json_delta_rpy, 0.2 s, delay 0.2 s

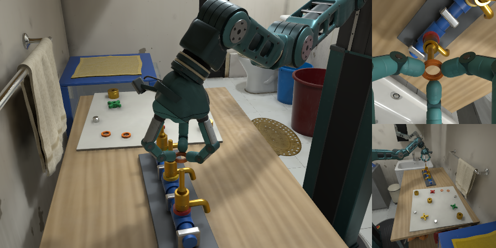R 706 167 172, 0 -1 -100, -100 8 0, 22, tips 0 -21 135, 16 9 135, -16 9 136. Base. Camera 968 602 504, -47 -75 -46, -85 53 0

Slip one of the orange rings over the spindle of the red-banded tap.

{"arm": {"grip": 0.05, "middle": {"middle_x": 0.0, "middle_y": 0.0, "middle_z": -1.0}}}
